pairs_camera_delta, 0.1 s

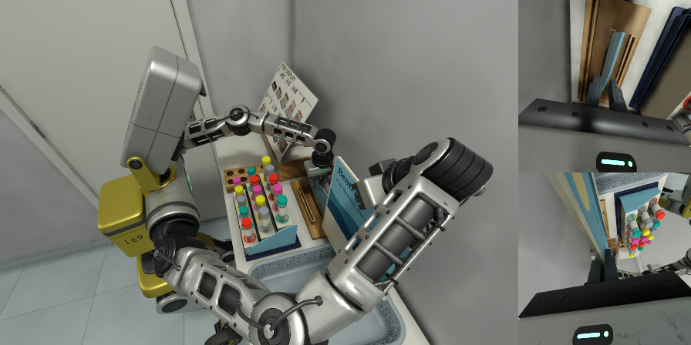R 217 50 481, -6 26 97, -97 23 -12, 4. L 224 49 855, 12 70 71, -97 22 -5, 16. Base. Camera 791, -8 -71 -70

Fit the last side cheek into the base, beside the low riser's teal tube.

R: position x=+0 y=+0 z=+0 grip=-4 | L: position x=+0 y=+0 z=+0 rotation rx=+0.0 ry=+0.2 rz=+0.2 grip=-16 | base forward=+0 left=+0 turn_left=+0.0
